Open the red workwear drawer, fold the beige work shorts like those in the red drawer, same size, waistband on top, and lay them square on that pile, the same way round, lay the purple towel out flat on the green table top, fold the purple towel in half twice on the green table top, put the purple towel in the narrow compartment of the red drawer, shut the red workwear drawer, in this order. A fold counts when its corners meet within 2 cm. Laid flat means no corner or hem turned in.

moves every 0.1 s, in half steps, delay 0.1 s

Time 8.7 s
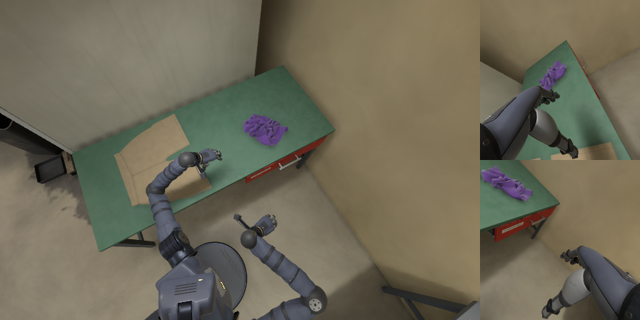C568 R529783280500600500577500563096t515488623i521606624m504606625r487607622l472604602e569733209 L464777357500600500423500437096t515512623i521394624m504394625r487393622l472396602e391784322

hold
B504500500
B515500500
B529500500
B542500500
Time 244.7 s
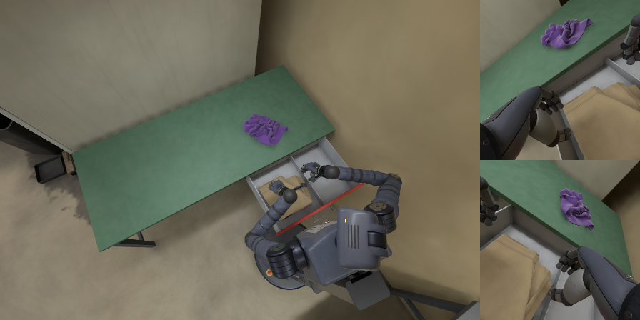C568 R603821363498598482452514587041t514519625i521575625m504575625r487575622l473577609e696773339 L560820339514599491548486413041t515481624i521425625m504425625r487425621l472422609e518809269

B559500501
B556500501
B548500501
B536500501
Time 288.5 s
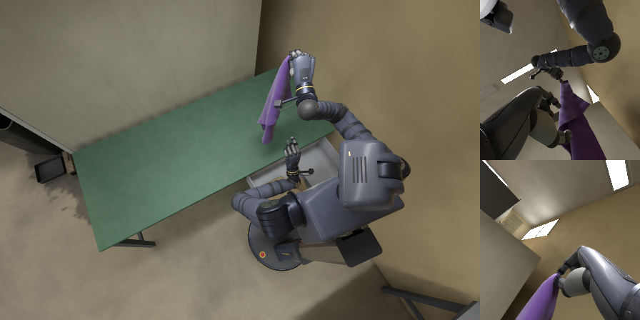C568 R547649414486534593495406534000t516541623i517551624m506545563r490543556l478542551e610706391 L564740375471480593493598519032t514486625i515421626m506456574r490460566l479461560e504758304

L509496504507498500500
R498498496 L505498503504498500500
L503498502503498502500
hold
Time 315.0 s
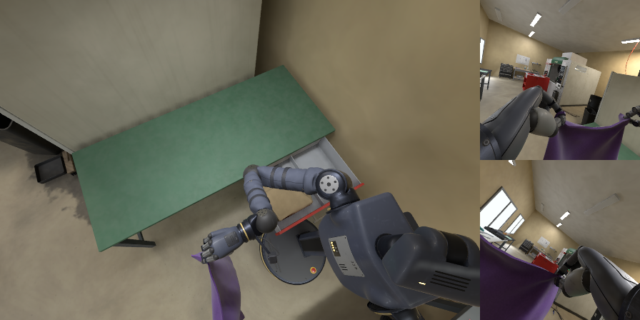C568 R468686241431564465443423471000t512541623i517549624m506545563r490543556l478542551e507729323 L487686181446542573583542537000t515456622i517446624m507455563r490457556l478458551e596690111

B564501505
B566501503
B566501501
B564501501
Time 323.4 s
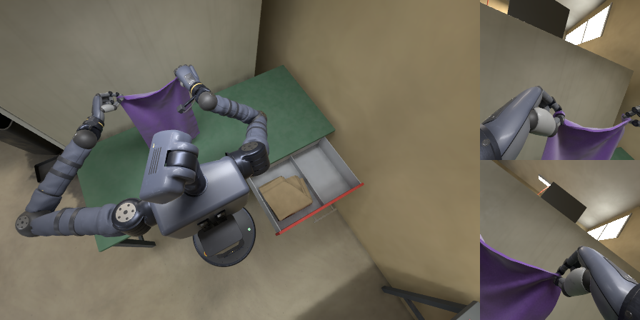C568 R434686423454564561461423551000t515542623i517551625m506545563r490543556l478542551e523729397 L379686394561542567552542426000t513454621i517445624m507455563r490457556l478458551e332690271

hold
hold
hold
hold
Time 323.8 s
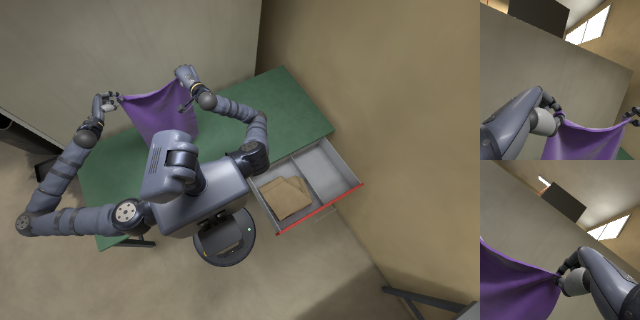C568 R434686423454564561461423551000t515542623i517551625m506545563r490543556l478542551e523729397 L379686394561542567552542426000t513454621i517445624m507455563r490457556l478458551e332690271

hold
hold
hold
hold
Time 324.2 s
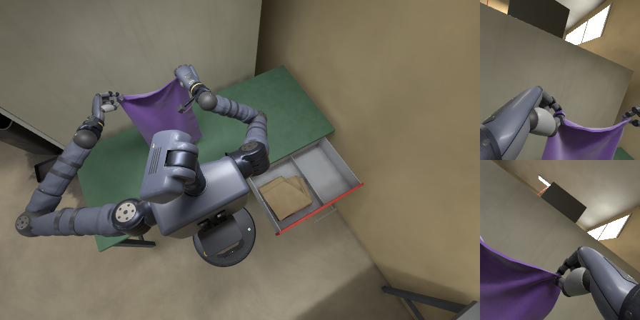C568 R434686423454564561461423551000t515542623i517551625m506545563r490543556l478542551e523729397 L379686394561542567552542426000t513454621i517445624m507455563r490457556l478458551e332690271

hold
hold
hold
hold
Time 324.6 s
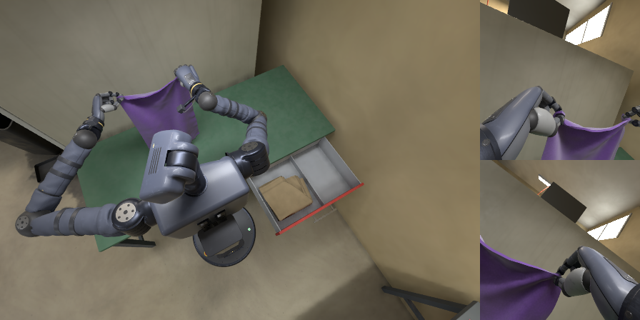C568 R434686423454564561461423551000t515542623i517551625m506545563r490543556l478542551e523729397 L379686394561542567552542426000t513454621i517445624m507455563r490457556l478458551e332690271

hold
hold
hold
hold
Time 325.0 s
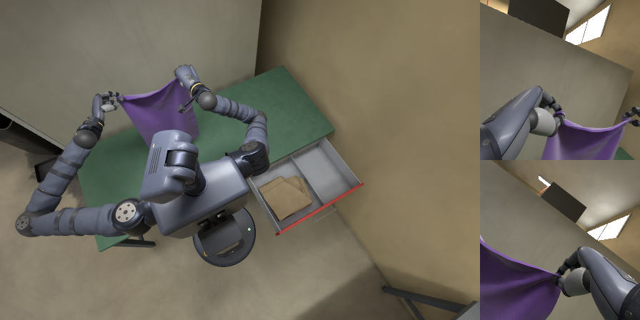C568 R434686423454564561461423551000t515542623i517551625m506545563r490543556l478542551e523729397 L379686394561542567552542426000t513454621i517445624m507455563r490457556l478458551e332690271

hold
hold
hold
hold
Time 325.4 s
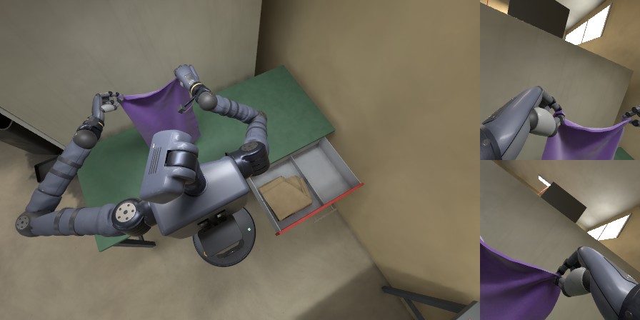C568 R434686423454564561461423551000t515542623i517551625m506545563r490543556l478542551e523729397 L379686394561542567552542426000t513454621i517445624m507455563r490457556l478458551e332690271

hold
hold
hold
hold
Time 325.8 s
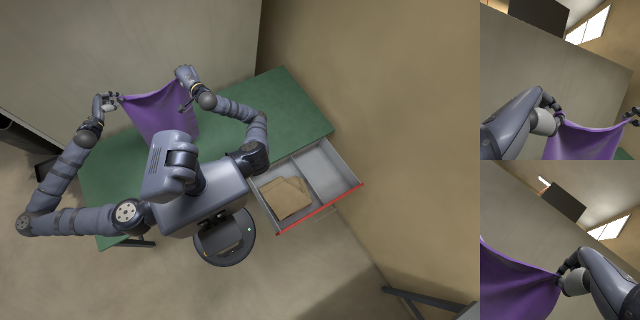C568 R434686423454564561461423551000t515542623i517551625m506545563r490543556l478542551e523729397 L379686394561542567552542426000t513454621i517445624m507455563r490457556l478458551e332690271

hold
hold
hold
hold
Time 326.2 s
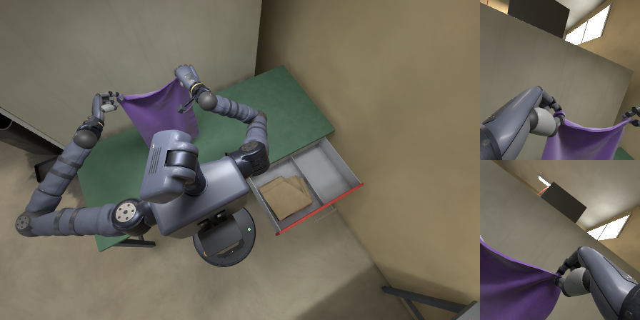C568 R434686423454564561461423551000t515542623i517551625m506545563r490543556l478542551e523729397 L379686394561542567552542426000t513454621i517445624m507455563r490457556l478458551e332690271

hold
hold
hold
hold
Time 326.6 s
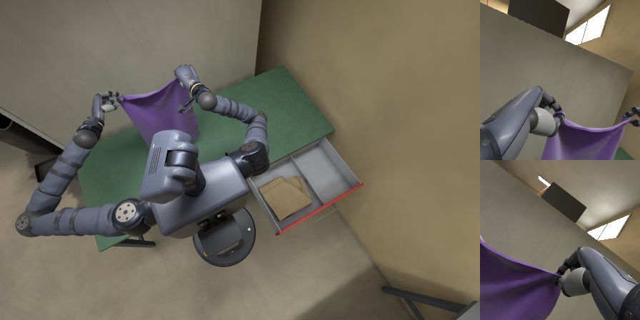C568 R434686423454564561461423551000t515542623i517551625m506545563r490543556l478542551e523729397 L379686394561542567552542426000t513454621i517445624m507455563r490457556l478458551e332690271

hold
hold
hold
hold
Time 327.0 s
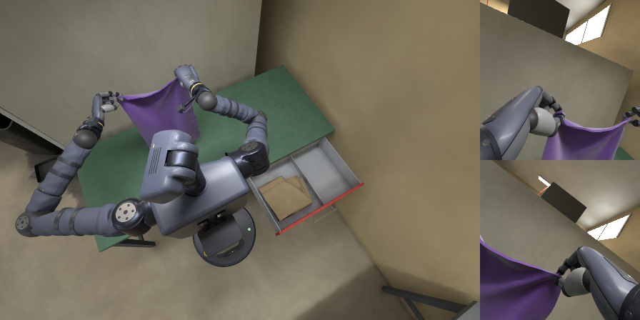C568 R434686423454564561461423551000t515542623i517551625m506545563r490543556l478542551e523729397 L379686394561542567552542426000t513454621i517445624m507455563r490457556l478458551e332690271

hold
hold
hold
hold
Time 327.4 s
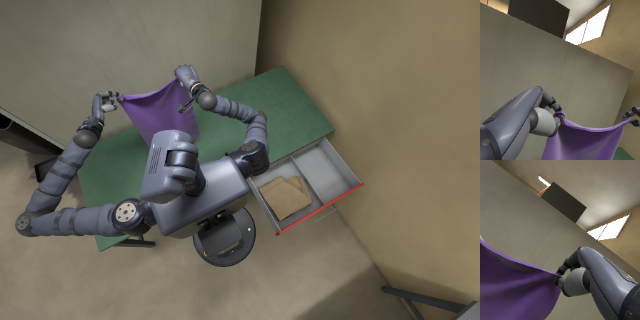C568 R434686423454564561461423551000t515542623i517551625m506545563r490543556l478542551e523729397 L379686394561542567552542426000t513454621i517445624m507455563r490457556l478458551e332690271

hold
hold
hold
hold
